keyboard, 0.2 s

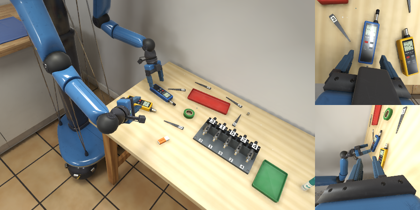R -15 649 635, 42 35 84, 18 88 -45, 30. L 85 788 956, 30 91 -29, -68 0 -73, 80. Base. Camera 855, 8 71 69, 99 -11 0

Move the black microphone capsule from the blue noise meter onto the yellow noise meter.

R> d13 r1 w42 i11 e1 j11
